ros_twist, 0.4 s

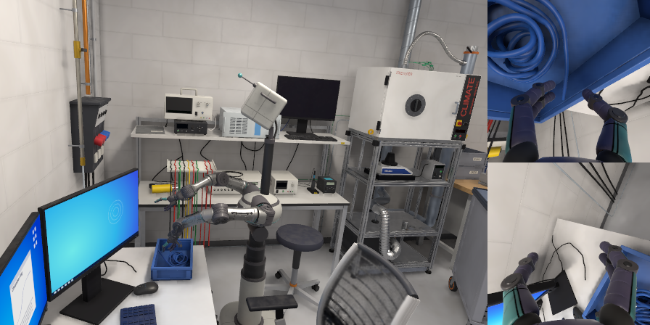R 547 -31 1030, 79 -25 -56, -61 -40 -69, 70, tips 0 -41 96, 8 40 97, -8 40 97. L 510 102 836, 36 -19 -91, 78 60 19, 30, tips 0 21 96, 8 -20 97, -8 -20 96. Camera 500 1701 1756, -21 -94 -26, -98 20 8

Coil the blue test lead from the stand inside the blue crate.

right_twist: {linear: {x: 0.000, y: 0.000, z: 0.000}, angular: {x: 0.00, y: 0.00, z: 0.00}}
right_gripper: {position: 0.070}
right_thumb: {thumb_x: 0.000, thumb_y: 0.000, thumb_z: 0.000}
right_index: {index_x: 0.000, index_y: 0.000, index_z: 0.000}
right_middle: {middle_x: 0.000, middle_y: 0.000, middle_z: 0.000}
left_twist: {linear: {x: 0.020, y: -0.019, z: -0.044}, angular: {x: 0.05, y: -0.04, z: -0.01}}
left_gripper: {position: 0.025}
left_thumb: {thumb_x: 0.000, thumb_y: -0.006, thumb_z: 0.002}
left_index: {index_x: 0.000, index_y: 0.006, index_z: 0.000}
left_middle: {middle_x: 0.000, middle_y: 0.007, middle_z: 0.001}
